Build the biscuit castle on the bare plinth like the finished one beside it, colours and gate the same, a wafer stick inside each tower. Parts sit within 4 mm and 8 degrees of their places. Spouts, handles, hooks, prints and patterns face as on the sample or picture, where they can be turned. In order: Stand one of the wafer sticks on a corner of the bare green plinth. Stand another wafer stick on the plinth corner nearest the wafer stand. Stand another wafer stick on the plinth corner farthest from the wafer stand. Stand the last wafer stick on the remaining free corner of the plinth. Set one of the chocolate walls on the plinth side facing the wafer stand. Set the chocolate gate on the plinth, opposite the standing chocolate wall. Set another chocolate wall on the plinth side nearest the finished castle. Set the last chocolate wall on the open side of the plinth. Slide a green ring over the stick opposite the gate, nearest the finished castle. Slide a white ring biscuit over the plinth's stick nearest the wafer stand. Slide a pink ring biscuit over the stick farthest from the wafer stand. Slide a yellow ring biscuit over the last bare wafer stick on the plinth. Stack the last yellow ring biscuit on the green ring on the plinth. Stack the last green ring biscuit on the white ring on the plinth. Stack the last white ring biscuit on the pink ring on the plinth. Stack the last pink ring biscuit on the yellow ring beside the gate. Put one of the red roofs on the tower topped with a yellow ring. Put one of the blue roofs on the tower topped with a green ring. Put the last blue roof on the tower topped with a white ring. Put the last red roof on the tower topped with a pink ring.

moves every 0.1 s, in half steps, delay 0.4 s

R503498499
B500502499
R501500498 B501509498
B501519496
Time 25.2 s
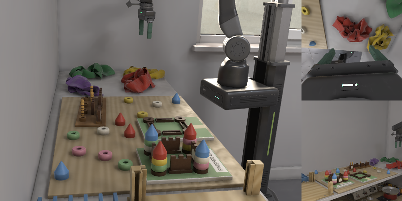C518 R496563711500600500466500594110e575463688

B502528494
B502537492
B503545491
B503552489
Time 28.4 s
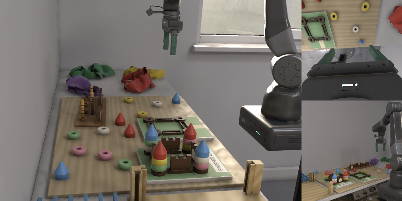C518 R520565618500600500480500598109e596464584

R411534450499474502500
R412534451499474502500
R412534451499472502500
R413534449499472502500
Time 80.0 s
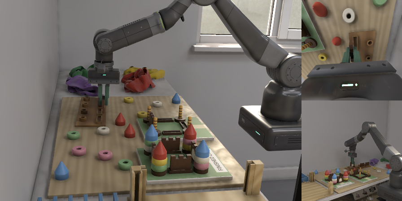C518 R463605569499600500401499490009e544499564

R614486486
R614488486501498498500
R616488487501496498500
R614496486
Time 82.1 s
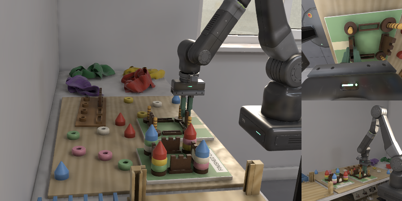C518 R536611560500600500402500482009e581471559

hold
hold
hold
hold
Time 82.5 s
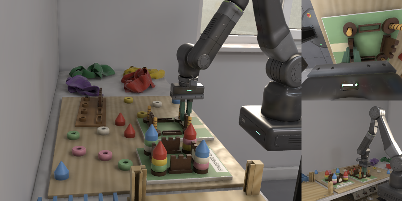C518 R536615559500600500402500482009e577474557

R502480501
R501456503500500500510
R496428505
R490408508
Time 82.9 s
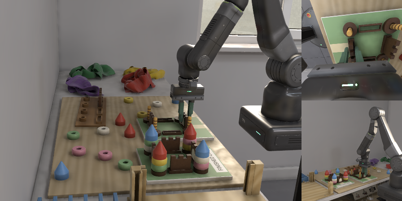C518 R536616560500600500402500482019e577474557

R471404520
R450416532500502500500
R427444544500504500500
R412470552500504500500
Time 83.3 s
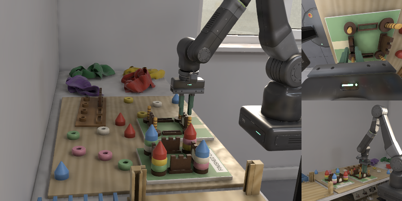C518 R535607560500600500402500482019e584470560

R405494558
R405508560500504500500
R407516559
R408518557500504500500
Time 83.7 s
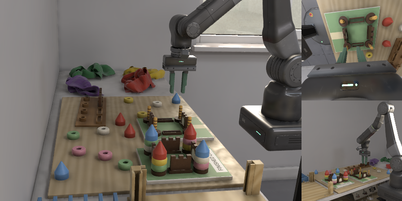C518 R525590566499600500401499484029e591466567

R408518557
R405516558502504501500
R407516559
R408516557501502503500
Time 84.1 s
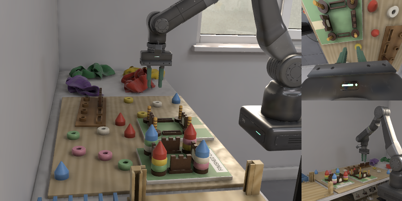C518 R508590577500600500401500486029e576473570

R408518557499504502500
R409518555
R414522553
R423524548502502501500
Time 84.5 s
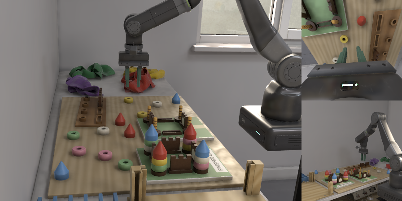C518 R485595591501600500401501489029e559483575

R436526539
R452526529501502503500
R470526517
R487522509
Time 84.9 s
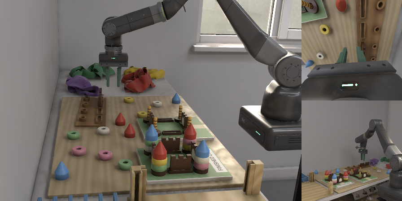C518 R465599603501600499400501490029e545498582

R497514501
hold
hold
hold
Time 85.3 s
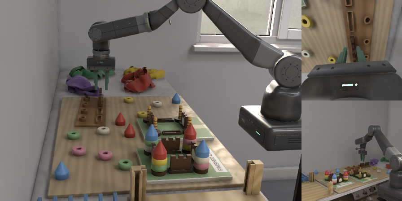C518 R454605609500600500400500492029e536510585

hold
hold
hold
hold
hold
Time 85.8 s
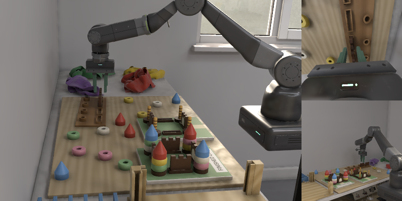C518 R453607610500600500400500492029e535512585

R502510496500502500500
R502524496500504500500
R503536497
R503536499
R503530499
R503520499
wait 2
